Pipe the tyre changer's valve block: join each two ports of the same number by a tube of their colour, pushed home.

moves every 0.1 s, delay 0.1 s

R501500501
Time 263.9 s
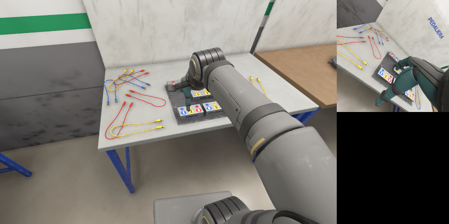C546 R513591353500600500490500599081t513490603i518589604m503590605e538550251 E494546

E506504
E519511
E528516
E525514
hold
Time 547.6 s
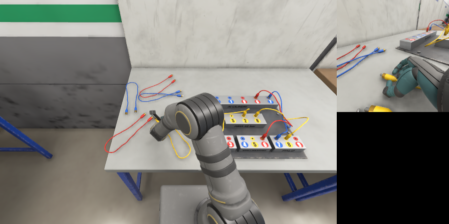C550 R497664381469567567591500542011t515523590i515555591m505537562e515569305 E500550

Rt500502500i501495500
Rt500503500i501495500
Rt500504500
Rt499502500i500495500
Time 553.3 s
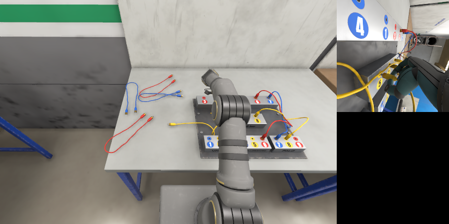C550 R579646369517571432597500525004t514526590i515547592m505538553e541582319 E500550

R500505499
Rt501507497i501493496
Rt502508497i502492495
Rt502509497i502491495
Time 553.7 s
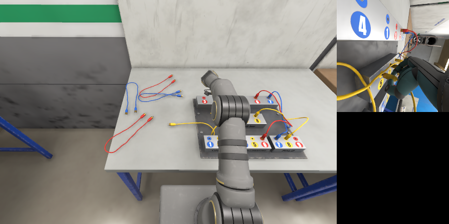C550 R579647369518571432597499525004t514526590i515547592m505538553e541583320 E500550

Rt502510496i502490494
Rt502512495i501489493
Ri501488493
hold
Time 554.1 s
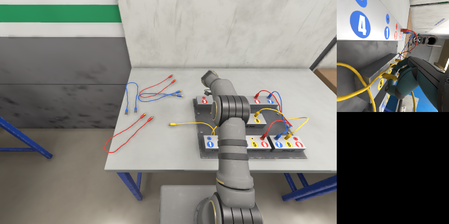C550 R579647369518571432597499524003t514527590i518547592m505538553e540583320 E500550

hold
R499504500t504517492i502484490
R498505500t504518490i503483488
R498507499t504519490i503482488
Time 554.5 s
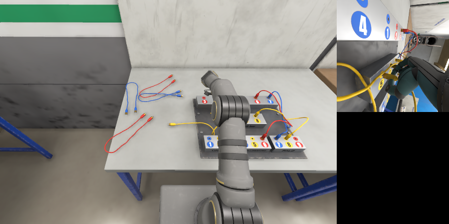C550 R579647369518571432597499525003t512527590i516547592m505538553e540583320 E500550

R497508499
hold
hold
hold
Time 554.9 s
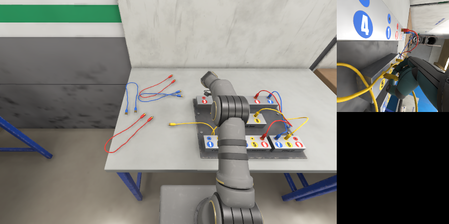C550 R579648369518571432597499524002t512528589i516548592m505538553e540583320 E500550

hold
R497507500t507524485i506476480
R496509500t507526482i506475477
R496510500
R495512500t507526481
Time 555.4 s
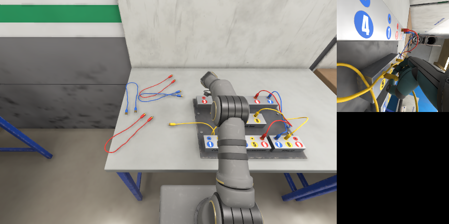C550 R579648369518571432597499524002t512529589i515548592m505538553e540583321 E500550

Ri507474477
Rt508525482
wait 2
R496509501
R495509501
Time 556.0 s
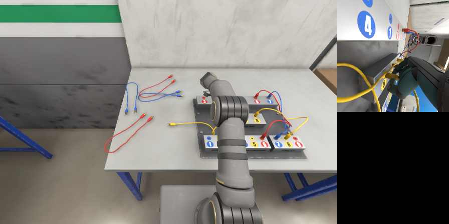C550 R578649369518571432597498524001t510531588i515550592m505538553e540584321 E500550

R494509502
hold
hold
R495507501
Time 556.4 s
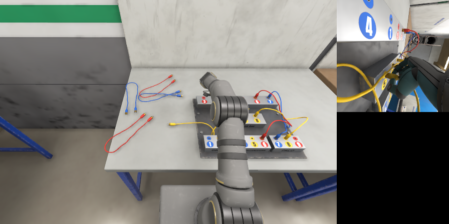C550 R578649369518571432597499524001t511531588i515550592m505538552e540584321 E500550

Rt508524482i508471475
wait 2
R498502500500499501500
R500500500500500500500t508524483i507472477
R501499500t506517491i505478484m500500502
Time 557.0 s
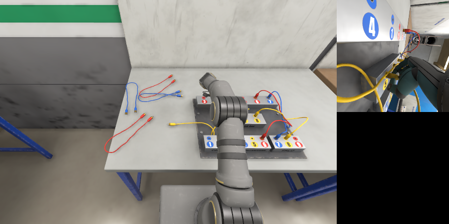C550 R578649369518571432597499524000t511531588i515550592m505538552e540584321 E500550

R500499500500500500500t504502499i501495495m500500505
Rt502490502i499509499m500498507
Rt502487501i498512499m500499508
Rt502486502i499512500m500499508
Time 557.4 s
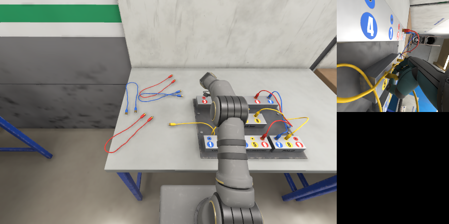C550 R578649369518571432597498524003t513529589i515551591m505537556e540584320 E500550

R501501500t500492500i499506500m500501507
Rt500498500i500501500m500501505
Rm499501505
R501500501m499501505
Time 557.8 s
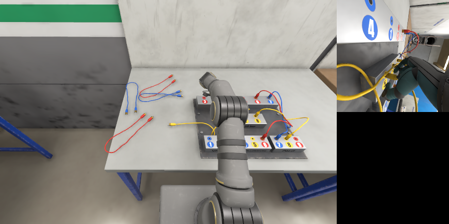C550 R578649369519571432597498525019t514517590i514562591m506536561e540584320 E500550

R501496503t500501500m499502506
R500487507
R499475510
R498459510
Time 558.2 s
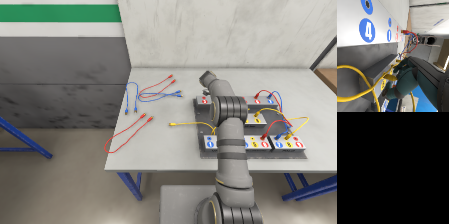C550 R577646371518571432597498524019t514518590i514561591m505537566e540584321 E500550

R498446509m501499497
R498438506m501499496
R499436504
R500440502m500500498
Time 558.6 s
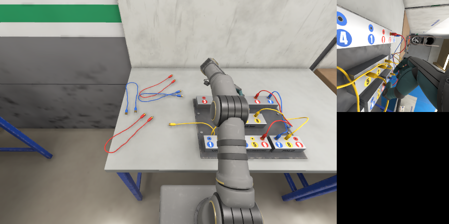C550 R577631373518571432597498524018t514518590i514561591m505537564e540583320 E500550

R500448501
R500464500
hold
hold
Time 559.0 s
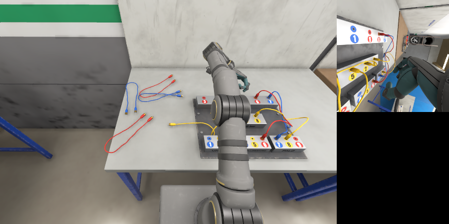C550 R577615374518571432597499524018t514518590i514561591m505537562e540581319 E500550

hold
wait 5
R501501500
hold
hold
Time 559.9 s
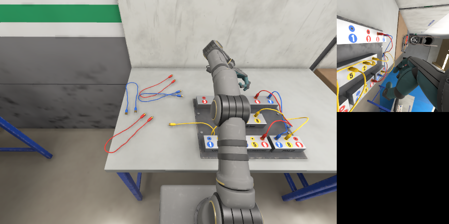C550 R577615374518571432597498524018t514518590i514561591m505537562e540581319 E500550

B500504500
B500516500
B499533499
B499547499
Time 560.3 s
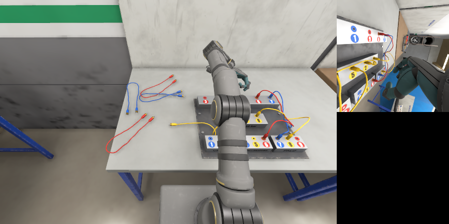C550 R576615374518571432597499524018t514518590i514561591m505537562e538581319 E500550

B499553499
B499550499
B499540499
B500524499
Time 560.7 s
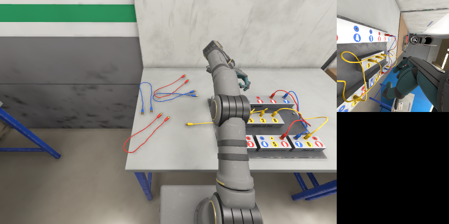C550 R577615374518571432597498524018t514518590i514561591m505537562e541581319 E500550

hold
hold
hold
R499499499
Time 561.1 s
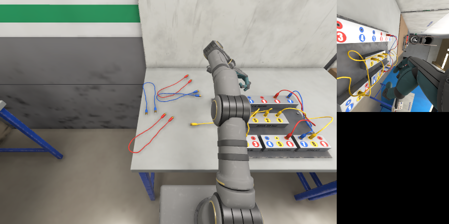C550 R577615374518571432597499524018t514518590i514561591m505537562e539581319 E500550

hold
hold
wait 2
R504500501501500500500
R512501502503499499500
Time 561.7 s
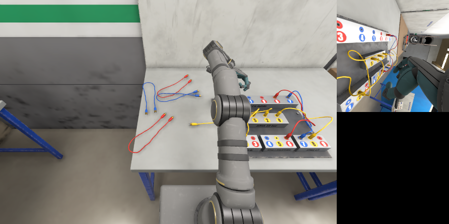C550 R577615373518571432597498524018t514518590i514561591m505537562e540581319 E500550

R524502505506497498500
R537503508510494497500e517487492
R549504512514491495500e524483487
R557503516519487494500e530478482
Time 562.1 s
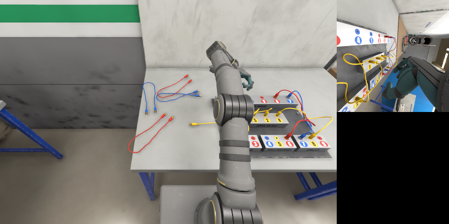C550 R582616375521574436596496526018t514518590i514561591m505537562e542579318 E500550

R561500520523483494500e533475475
R558496525527478495500e534471469
R549491529530472495500e533469462
R534485532532466496500e529466455
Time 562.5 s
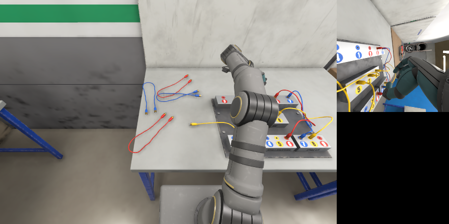C550 R603617382536585461589481541018t514518590i514561591m505537562e554570309 E500550

R513479533532460498500e524466450
R487476532531455500500e517467447
R459477528529450503500e509469447
R432484521525447507500e502473449
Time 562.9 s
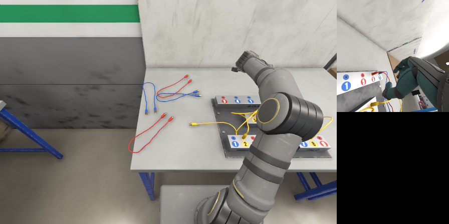C550 R609612392545589501571464560018t514518590i514561591m505537562e559563298 E500550

R409495511519446513500e497477455
R393509498510447519500e494482462
R386523481500449525500e492485469
R389535464490454527500e491489475
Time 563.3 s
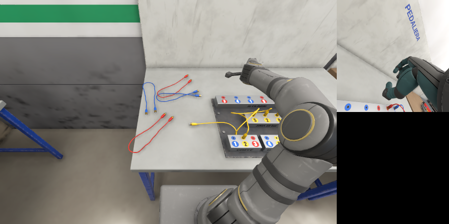C550 R585608399524587543535451580018t514518590i514561591m505537562e559555283 E500550

R399542449480460527500e492491480
R415546439473468524500e492493484
R434544435470476520500e493495488
R452538439471483514500e494496491
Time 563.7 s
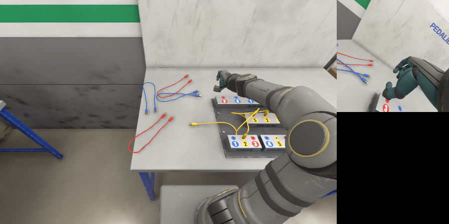C550 R552619387481593532507469595018t514518590i514561591m505537562e557552276 E500550

R468530449475488510500e496497493
R480520464482492506500e497498496
R490511479489496503500e498499498
hold
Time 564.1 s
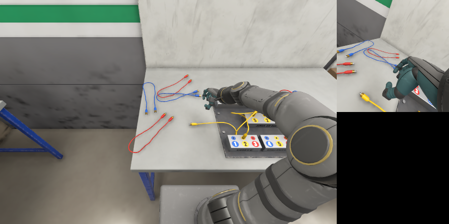C550 R538630370466594502494495600018t514518590i514561591m505537562e555551274 E500550

hold
hold
hold
R503512501500500501500
